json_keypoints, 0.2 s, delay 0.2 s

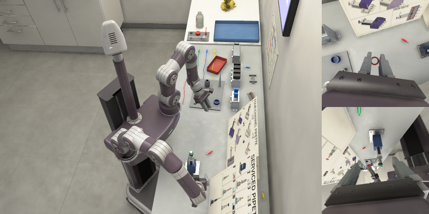R 417 -55 226, -48 58 -66, -77 -64 -1, 94. L 182 401 180, 48 2 -88, 3 -100 0, 24. Base. Camera 866 -647 1707, -47 44 -76, 76 64 -10
{"right": {"points": [474.4, -124.6, 305.0, 460.8, -18.5, 226.2, 373.4, -91.7, 225.2]}, "left": {"points": [124.9, 399.3, 285.2, 182.9, 379.5, 179.8, 181.5, 423.2, 179.9]}, "base": [0.0, 0.0, 0.000]}

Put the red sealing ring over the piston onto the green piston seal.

{"right": {"points": [474.6, -124.8, 304.9, 461.0, -18.6, 226.2, 373.6, -91.8, 225.1]}, "left": {"points": [190.8, 351.7, 301.6, 240.4, 315.2, 196.7, 251.8, 353.4, 196.4]}, "base": [-0.2, 0.0, 0.000]}
